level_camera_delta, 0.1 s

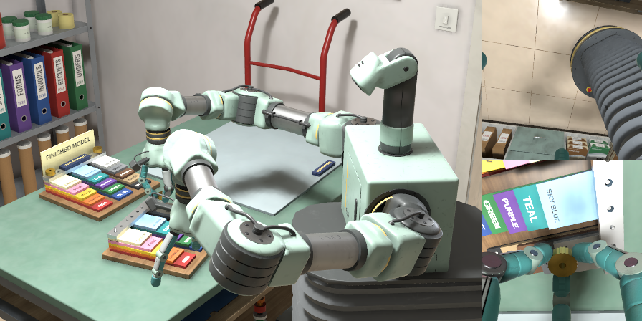R -207 883 1672, 1 100 0, -41 0 91, 23, tips 0 -18 146, 17 10 146, -18 10 146. L -96 792 1201, 0 100 0, -3 0 100, 142, tips 0 82 147, 71 -41 147, -71 -41 147. Base. Camera 1840, -1 43 90, 100 1 0

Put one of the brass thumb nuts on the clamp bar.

R440500446500475501485t500505498i494496497m506497497 L500499500500500500500 B500500500
